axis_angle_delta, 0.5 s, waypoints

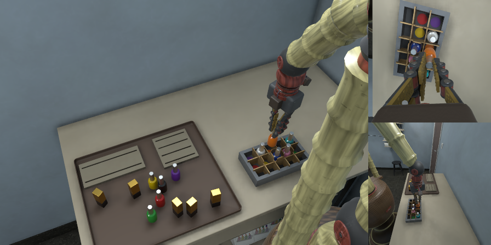R 465 69 151, 0 1 -100, 80 59 0, 12. Base. Camera -234 344 1011, 65 2 -76, -1 -100 -3

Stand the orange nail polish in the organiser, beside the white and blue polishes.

position: 0.0 0.0 -2.2; rotation: 0.28 0.96 -0.04 0.2; gripper: 0.8
base: 0.0 0.0 0.0
